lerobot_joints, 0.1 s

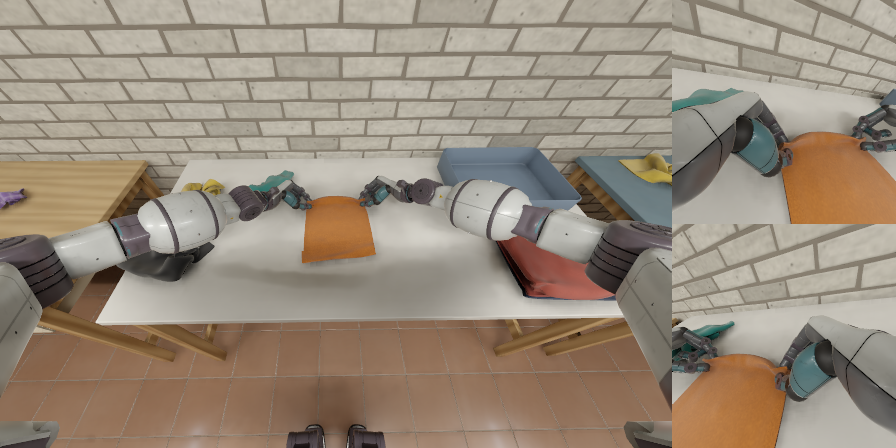R joints 75 43 -86 78 -75 16 -160, 797 -105 815, -7 72 -69, 100 9 -1, 0, tips 25 44 150, 25 72 151, 9 54 86. L joints 72 46 -84 86 -129 14 -103, 784 106 816, 5 -72 -69, -100 -8 0, 0, tips 24 -45 150, 24 -74 152, 9 -54 86. Torso joints 517. Base. Head 0 52. Camera 163 0 1483, 62 0 -79, 0 -100 0
{"right_j1.pos": 75.4, "right_j2.pos": 43.2, "right_j3.pos": -85.6, "right_j4.pos": 78.4, "right_j5.pos": -75.1, "right_j6.pos": 15.6, "right_j7.pos": -159.6, "right_grip.pos": 0, "right_thumb_x.pos": 24.6, "right_thumb_y.pos": 44.3, "right_thumb_z.pos": 149.6, "right_index_x.pos": 24.8, "right_index_y.pos": 71.6, "right_index_z.pos": 151.4, "right_middle_x.pos": 8.5, "right_middle_y.pos": 54.0, "right_middle_z.pos": 86.4, "left_j1.pos": 72.0, "left_j2.pos": 45.8, "left_j3.pos": -83.6, "left_j4.pos": 86.5, "left_j5.pos": -129.3, "left_j6.pos": 13.9, "left_j7.pos": -103.0, "left_grip.pos": 0, "left_thumb_x.pos": 24.3, "left_thumb_y.pos": -44.8, "left_thumb_z.pos": 149.7, "left_index_x.pos": 24.4, "left_index_y.pos": -73.6, "left_index_z.pos": 152.0, "left_middle_x.pos": 8.8, "left_middle_y.pos": -54.0, "left_middle_z.pos": 86.1, "t1.pos": 517.1, "forward.pos": 0.0, "left.pos": 0.0, "turn_left.pos": 0.0, "pan.pos": -0.1, "tilt.pos": 52.0}

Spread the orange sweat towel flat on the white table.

{"right_j1.pos": 75.3, "right_j2.pos": 42.9, "right_j3.pos": -85.7, "right_j4.pos": 78.2, "right_j5.pos": -75.2, "right_j6.pos": 15.4, "right_j7.pos": -159.7, "right_grip.pos": 5, "right_thumb_x.pos": 21.6, "right_thumb_y.pos": 38.8, "right_thumb_z.pos": 151.6, "right_index_x.pos": 23.8, "right_index_y.pos": 76.8, "right_index_z.pos": 153.4, "right_middle_x.pos": 8.5, "right_middle_y.pos": 54.0, "right_middle_z.pos": 82.4, "left_j1.pos": 71.8, "left_j2.pos": 45.5, "left_j3.pos": -83.4, "left_j4.pos": 86.2, "left_j5.pos": -129.6, "left_j6.pos": 13.9, "left_j7.pos": -102.9, "left_grip.pos": 5, "left_thumb_x.pos": 22.5, "left_thumb_y.pos": -39.6, "left_thumb_z.pos": 152.2, "left_index_x.pos": 23.7, "left_index_y.pos": -76.8, "left_index_z.pos": 153.4, "left_middle_x.pos": 8.8, "left_middle_y.pos": -54.0, "left_middle_z.pos": 82.1, "t1.pos": 516.8, "forward.pos": 0.0, "left.pos": 0.0, "turn_left.pos": 0.0, "pan.pos": 0.0, "tilt.pos": 52.0}
